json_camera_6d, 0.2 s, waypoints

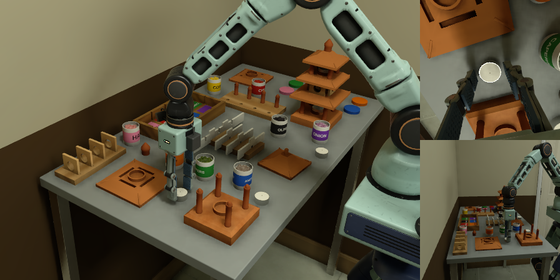R -75 117 1205, -3 87 50, 59 -39 71, 50. Base. Camera 748, 4 -86 -51
{"arm": {"position": [-0.075, 0.117, 1.205], "rotation": [-0.803, -0.319, 0.503, 0.595, -0.385, 0.706], "gripper": 0.050}, "base": [0.000, 0.000, 0.000]}

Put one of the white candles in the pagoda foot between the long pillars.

{"arm": {"position": [-0.075, 0.119, 1.206], "rotation": [-0.803, -0.320, 0.503, 0.595, -0.384, 0.706], "gripper": 0.035}, "base": [0.000, 0.000, 0.000]}
